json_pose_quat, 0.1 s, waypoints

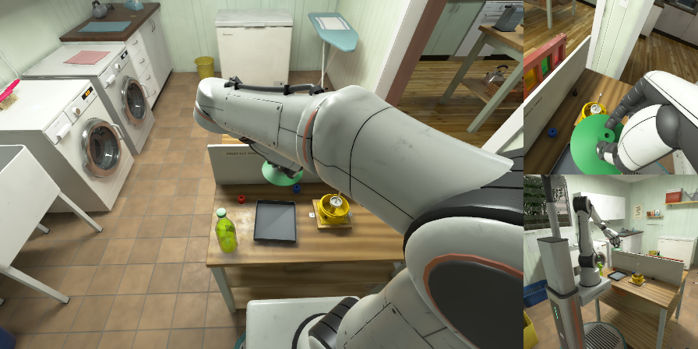R 487 76 354, 29 -2 -96, -7 -100 0, 10, tips 22 45 176, 22 89 178, 10 63 93, -14 60 83, -31 58 75. Base. Camera 19 154 827, 67 -3 -74, -4 -100 0
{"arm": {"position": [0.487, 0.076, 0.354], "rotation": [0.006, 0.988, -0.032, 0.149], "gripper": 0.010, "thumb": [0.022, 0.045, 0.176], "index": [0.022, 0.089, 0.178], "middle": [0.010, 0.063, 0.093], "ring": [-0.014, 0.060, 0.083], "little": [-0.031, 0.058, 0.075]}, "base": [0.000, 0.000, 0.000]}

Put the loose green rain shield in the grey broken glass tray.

{"arm": {"position": [0.487, 0.076, 0.339], "rotation": [0.004, 0.989, -0.026, 0.148], "gripper": 0.000, "thumb": [0.022, 0.051, 0.175], "index": [0.022, 0.084, 0.176], "ring": [-0.014, 0.059, 0.083], "little": [-0.030, 0.058, 0.075]}, "base": [0.000, -0.001, 0.000]}
